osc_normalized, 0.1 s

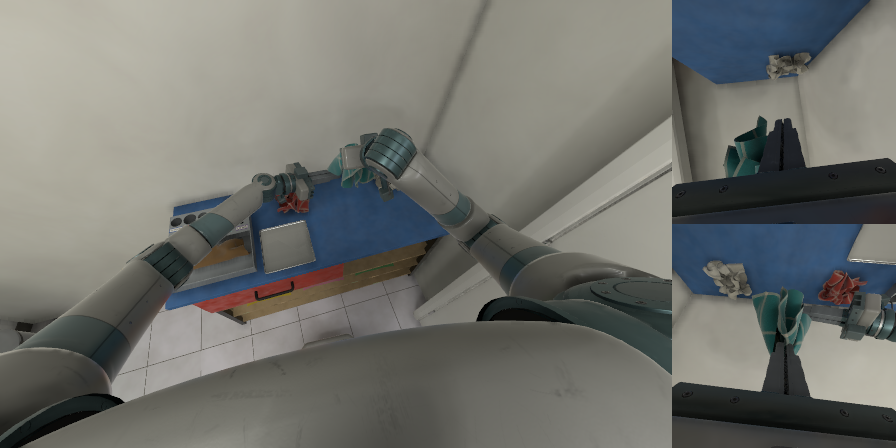R 615 -176 1142, 74 0 -67, 1 100 1, 2. L 702 -140 988, 27 -93 -25, 96 28 0, 2. Base. Head -12 58. Camera 124 -15 1610, 51 -11 -85, -21 -98 0

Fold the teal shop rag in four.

[-0.008, -0.007, -0.018, -0.002, -0.021, 0.000, 0.93, -0.003, 0.020, 0.019, 0.073, 0.022, 0.005, 1.00, 0.000, 0.000, 0.000, 0.000, 0.000]
